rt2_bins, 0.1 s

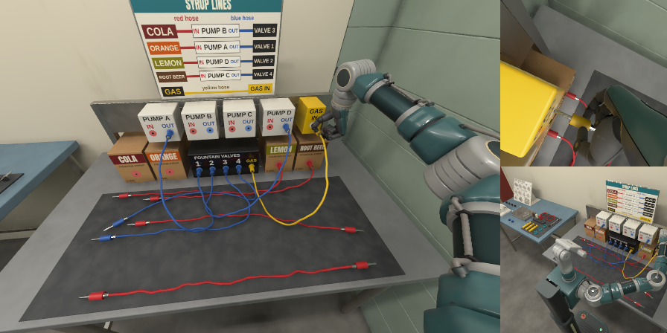R 677 -304 221, 25 59 -77, -3 -79 -61, 3, tips 17 34 106, 18 59 108, 6 45 63, -10 43 56, -22 42 51. Base. Head -6 41. Camera 137 -12 566, 75 -8 -66, -10 -99 0

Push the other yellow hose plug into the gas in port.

0 130 128 128 128 128 128 255 128 128 128 128 128 128 128 128 128 128 128 128 128 128 128 128 128 128 128 128
